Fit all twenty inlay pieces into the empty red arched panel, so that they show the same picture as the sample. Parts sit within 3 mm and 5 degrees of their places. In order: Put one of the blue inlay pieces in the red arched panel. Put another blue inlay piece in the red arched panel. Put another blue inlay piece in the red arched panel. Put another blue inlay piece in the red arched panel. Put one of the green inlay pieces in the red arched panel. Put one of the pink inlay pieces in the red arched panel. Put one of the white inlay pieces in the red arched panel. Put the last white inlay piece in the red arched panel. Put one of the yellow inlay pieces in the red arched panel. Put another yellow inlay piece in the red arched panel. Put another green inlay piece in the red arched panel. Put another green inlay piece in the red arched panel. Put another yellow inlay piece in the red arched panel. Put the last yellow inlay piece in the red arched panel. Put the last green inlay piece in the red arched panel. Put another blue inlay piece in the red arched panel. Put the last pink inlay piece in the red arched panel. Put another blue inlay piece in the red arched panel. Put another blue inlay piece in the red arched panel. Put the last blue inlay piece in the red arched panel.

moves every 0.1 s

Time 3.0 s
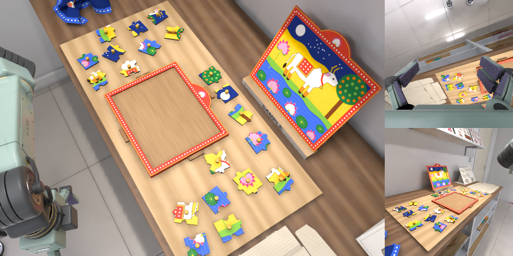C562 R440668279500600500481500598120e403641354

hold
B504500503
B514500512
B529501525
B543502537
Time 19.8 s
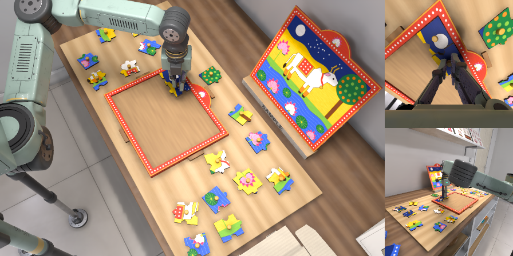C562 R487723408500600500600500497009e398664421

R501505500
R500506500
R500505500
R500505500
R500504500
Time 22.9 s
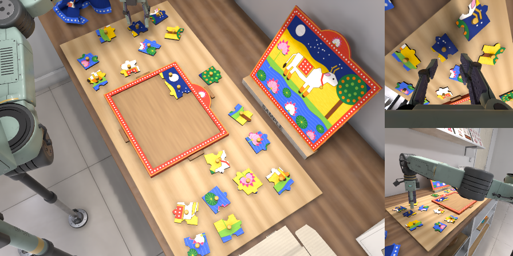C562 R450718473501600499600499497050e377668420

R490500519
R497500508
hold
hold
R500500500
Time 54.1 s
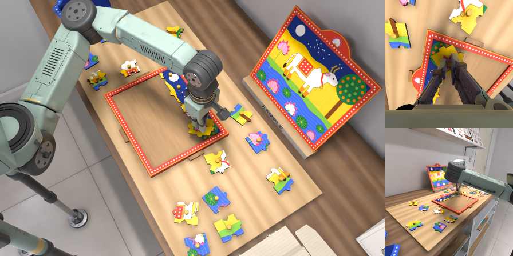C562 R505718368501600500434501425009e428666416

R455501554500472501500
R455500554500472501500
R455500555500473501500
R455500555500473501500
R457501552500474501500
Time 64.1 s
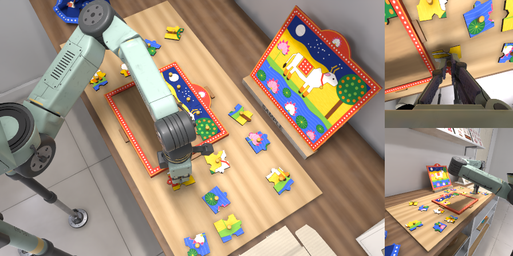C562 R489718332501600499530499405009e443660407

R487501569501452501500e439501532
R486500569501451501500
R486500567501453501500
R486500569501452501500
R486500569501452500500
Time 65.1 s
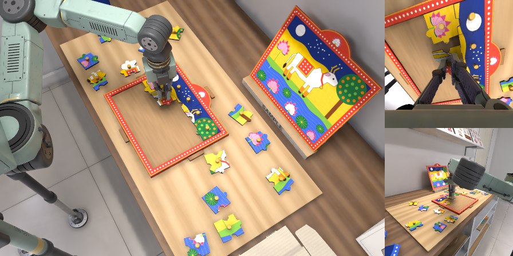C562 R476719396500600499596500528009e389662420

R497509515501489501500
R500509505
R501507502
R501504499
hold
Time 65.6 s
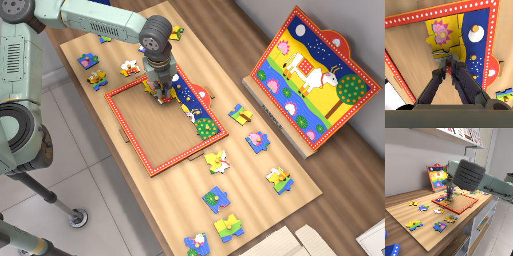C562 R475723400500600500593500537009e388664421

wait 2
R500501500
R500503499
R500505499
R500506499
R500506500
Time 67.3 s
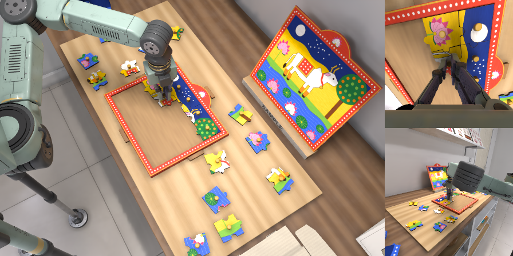C562 R476726400500600500593500537009e388665421

hold
hold
hold
hold
hold
R500499500
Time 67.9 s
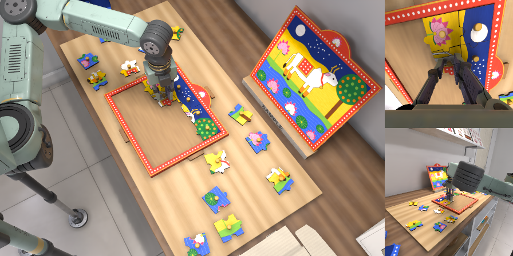C562 R476726400500600500593500537022e388665421

R500495500
R499490501500500500528
R497485503
R492483508
R484485517
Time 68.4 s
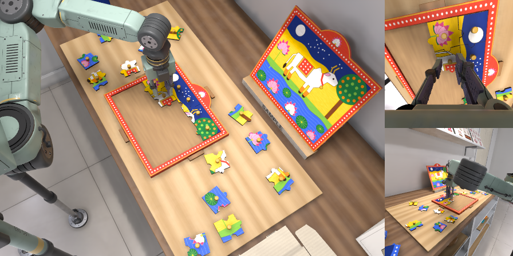C562 R474720401500600500593500537034e386663420

R475490527
R466495536
R461499541
R459500541e459512491
R461501540
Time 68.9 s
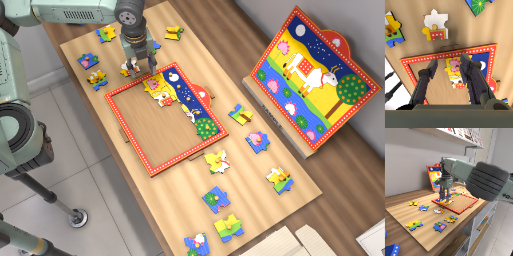C562 R457718419500600500593500537050e367665416

R466500534
R474500527
R485500516
R493500508
hold
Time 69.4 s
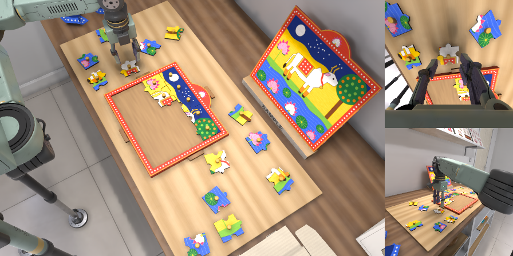C562 R445718431500600500593500537050e357668413

hold
hold
hold
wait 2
R501500499
hold
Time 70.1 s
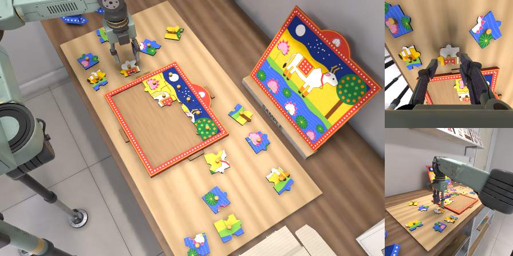C562 R445718431500600500593500537050e357668413

hold
hold
R499508500500500499474
R499516499
R499522499500500500500
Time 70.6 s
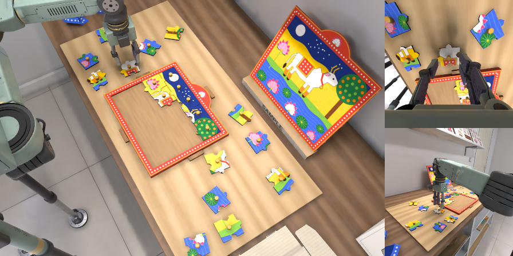C562 R445720431500600500593500537048e356669413

R500521499
R500517499
R500511500
hold
hold
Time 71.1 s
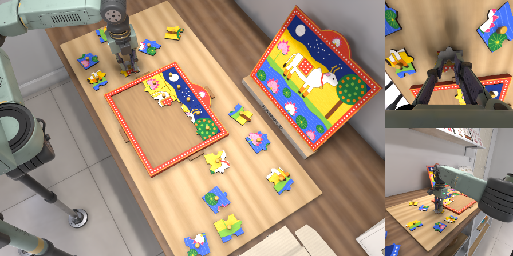C562 R445728430500600500593500537024e356673414

R500500500
R500500500500500500476
hold
hold
hold
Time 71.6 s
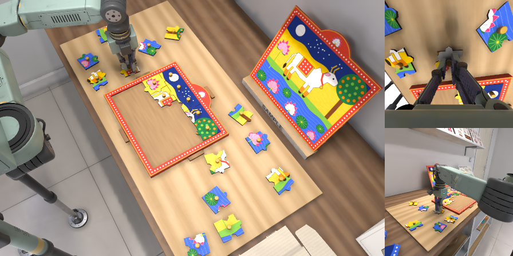C562 R445728430500600500593500537010e356673414

hold
hold
hold
hold
R500495500
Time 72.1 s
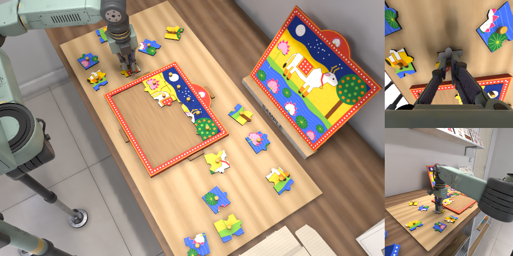C562 R445728430500600500593500537009e356673414

R500489500
R501483499500502500500
R503479497500506500500
R507480493500515500500
R511485488500525500500
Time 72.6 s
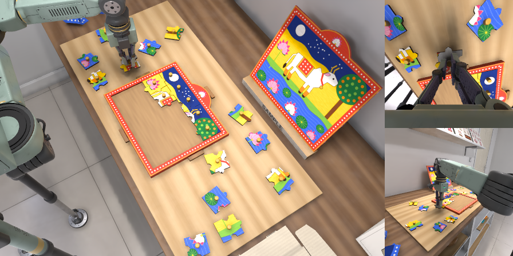C562 R446720429500600500596500527009e358669414

R514493484500535500500e514507508
R518498480500542500500
R520501478500545500500
R520500478500545500500e519499507
R519500479500545500500e517491504
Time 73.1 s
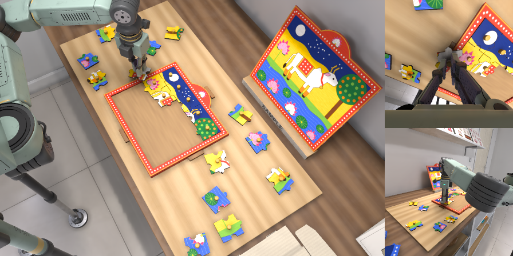C562 R456718418500600500586500449009e366671418

R519500479500545500500
R519500478499546500500
R519500479499545500500
R519500479500545500500e523503506
R519500479500545500500e522493503
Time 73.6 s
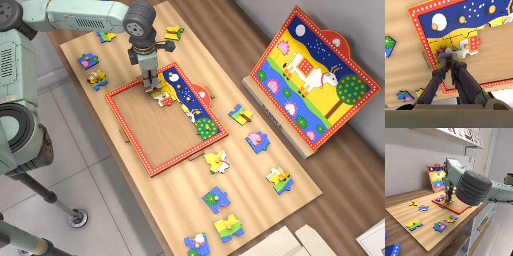C562 R466718407500600500521500402009e377672421

R520500478500546500500e523494503
R520500478499546499500
R519500479499545499500
R519500479500545500500e525499502
R519500479500545500500e525490499
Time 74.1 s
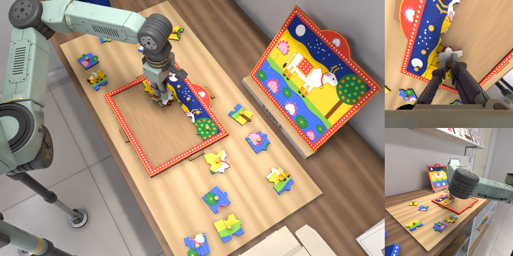C562 R476718397500600500449500414009e390672423

R519500479500544500500
R516502482500538499500
R513505486500530499500
R509508491500520500500
R505510495500511500500
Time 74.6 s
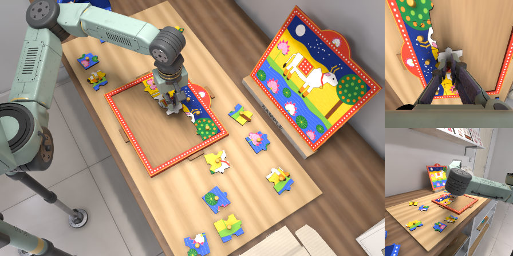C562 R484720388500600500408500461009e401673423

R501509498
R500507499
hold
hold
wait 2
R500502501
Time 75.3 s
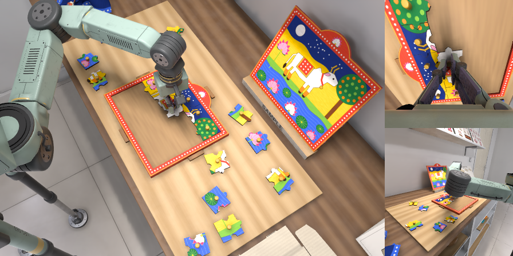C562 R484723388500600500407500463009e402674424

R500504501500499500500
R500506500
R500506499
R500506500
R500505500
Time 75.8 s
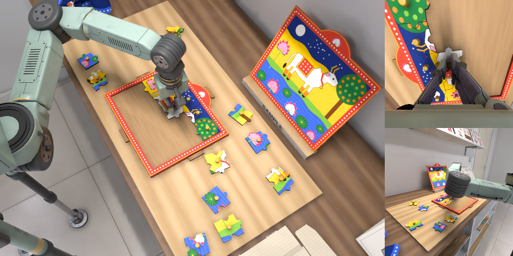C562 R484725388500600500407501462009e402675424

R500505500
hold
hold
R500501500500500500513
hold
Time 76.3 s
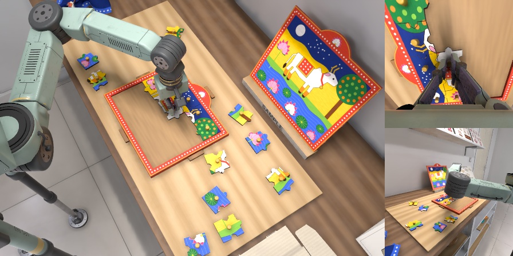C562 R484726388500600500407500462010e402676424

hold
hold
hold
hold
R500498500
R500494500
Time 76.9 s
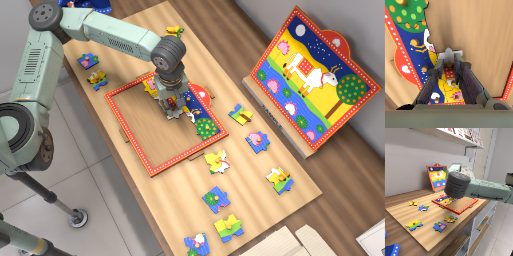C562 R484726388500600500407500462022e401676424

R502488499500500500528
R504483496
R510483486
R519486474
R529491461
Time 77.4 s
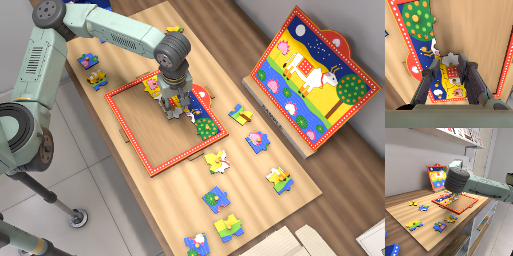C562 R488719382500600500407500462045e408671422

R538496449
R543499442
R544500440
R540500446
R535500453
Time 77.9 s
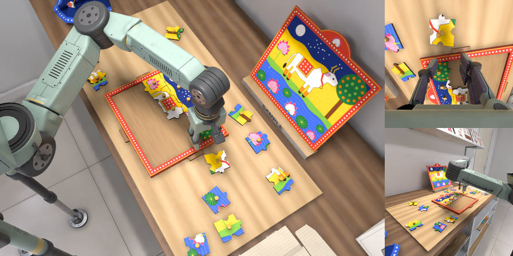C562 R508718357500600500407500462050e440666410

R525501468
R515500480
R506500492
hold
hold
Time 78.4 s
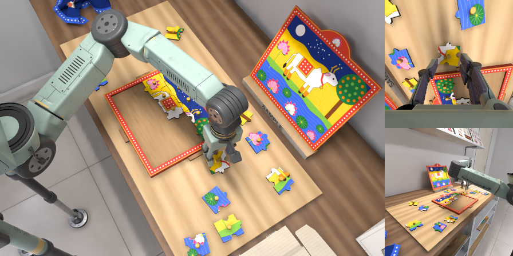C562 R517718344500600500407500462050e449665404

hold
hold
R500508500500500500474
R501516500
R501522500
R500522500
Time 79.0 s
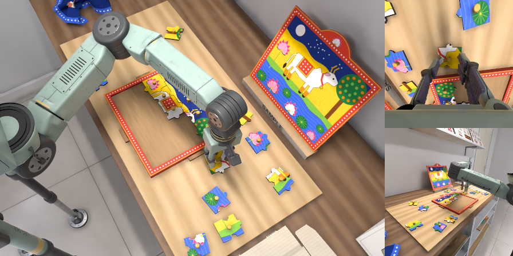C562 R517723345500600500407500462038e450668404

R499516500
R500510500
R500505500
hold
hold
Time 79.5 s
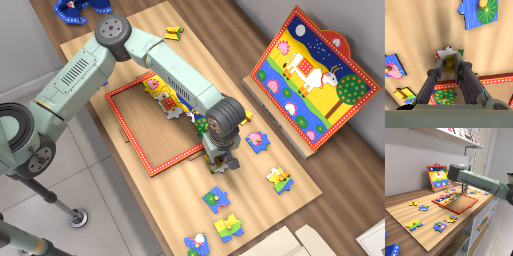C562 R517728344500600500407500462024e450670405

R500500500500500500476
hold
hold
hold
hold
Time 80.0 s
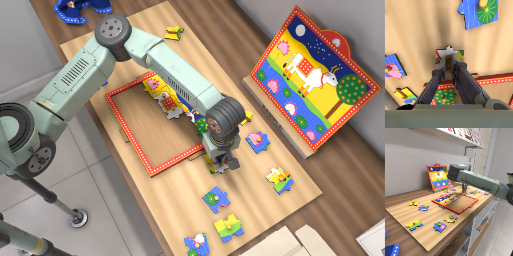C562 R517728344500600500407500462010e450670405

hold
hold
hold
R500495500
R500489501
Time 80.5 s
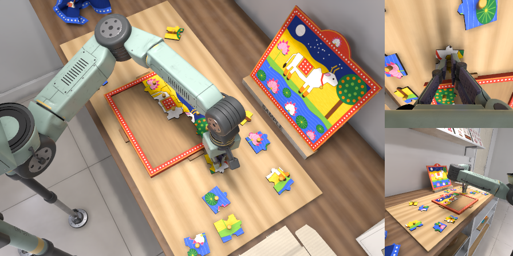C562 R517728344500600500407500462009e450670405

R499482502500498500500
R497479504500494500500
R492481509500485500500
R487486515500475501500
R482493521500465500500
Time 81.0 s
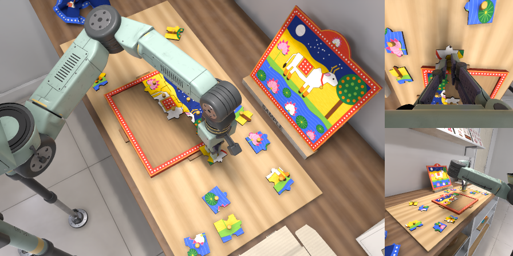C562 R513718349500600500421500439009e445664407

R479497524500459500500
R478500527500456500500
R477500527500455501500
R477500527500454501500e467492512
R477500528500454500500e468505515
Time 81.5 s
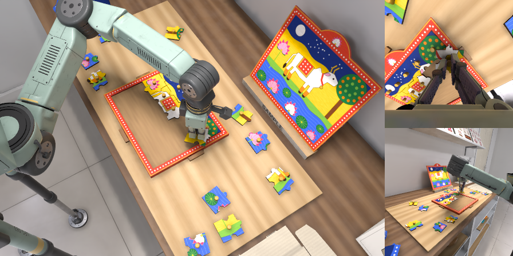C562 R501718363500600500489500401009e428658413

R477500528500454500500e468507514
R478501527500455501500
R481502523500461501500
R484504518500469500500e477502506
R490508512500479500500e487512507
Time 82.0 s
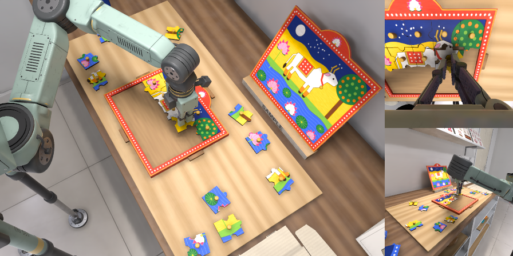C562 R492719374500600500551500414009e412659418

R495510506500489500500e495515506
R498509502e500510503
R499507501
hold
hold
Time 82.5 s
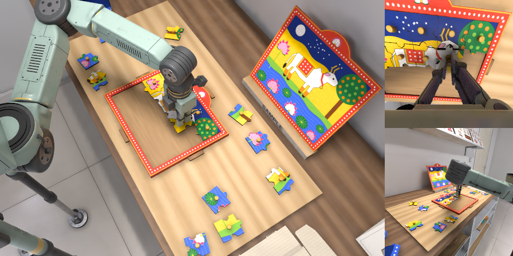C562 R490723376500600500559500420009e411664420

hold
R500501500
R500503499500501500500
R500505499
R500506499500501500500
R500506500
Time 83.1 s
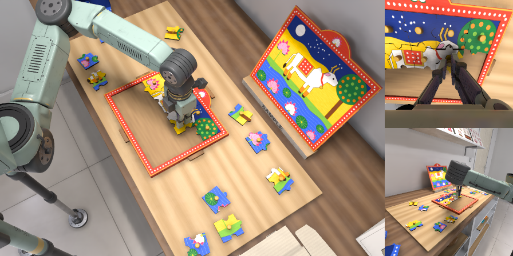C562 R490725376500600500558500419009e411665420

R500506500
R500505500
R501503500
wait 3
R500503500
hold
hold
R500500500
hold
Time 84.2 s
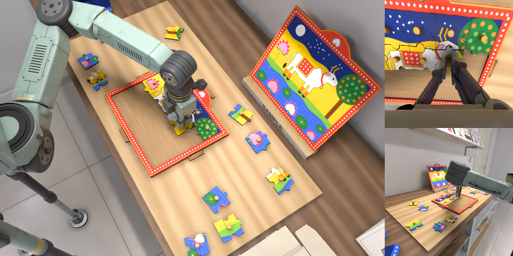C562 R490726376500600500558500419009e411665420

hold
hold
R500500500500500500513
hold
hold
hold
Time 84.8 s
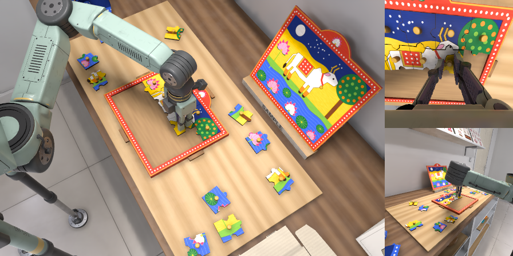C562 R490726376500600500558500419022e411665420

hold
R501498500
R501494501500500500528
R500487503
R499482508
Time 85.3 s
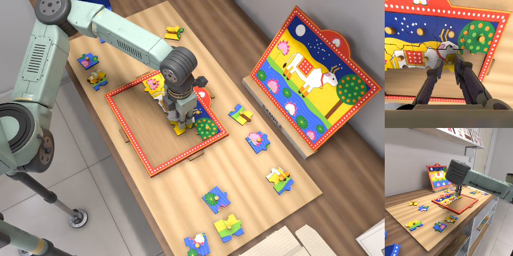C562 R490723376500600500558500419029e411664420

R498483522
R497486537
R495493552
R494498563
R494501569
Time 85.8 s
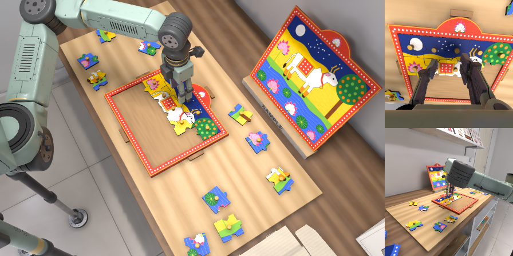C562 R488718397500600500558500419050e401665421

R494501569
R495500570
R495500570
R494500571
R494500571
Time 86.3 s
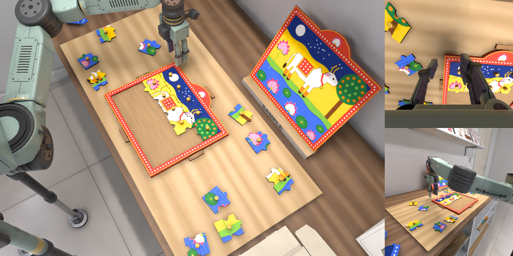C562 R485718434500600499558499419050e396669422

R495500570
R495501569
R496501561
R497501550
R498500532
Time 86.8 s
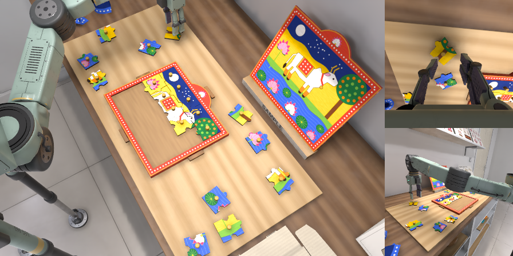C562 R482718468500600499558499419050e404671423

R499500517
R501500506
hold
hold
hold
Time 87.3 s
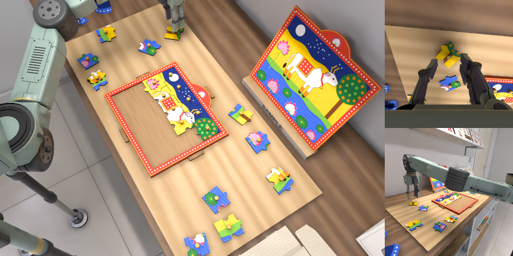C562 R482718471500600500558500419050e406671422

R500507500500500500474
R500515500
R500522500
R500522500
R500517500
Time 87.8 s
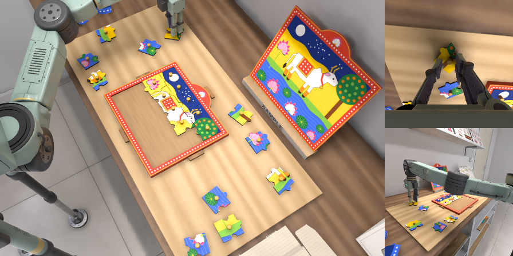C562 R481726471500600500558500419029e405675423

R500510500
R500504499
R500502499
hold
R500500500500500500476
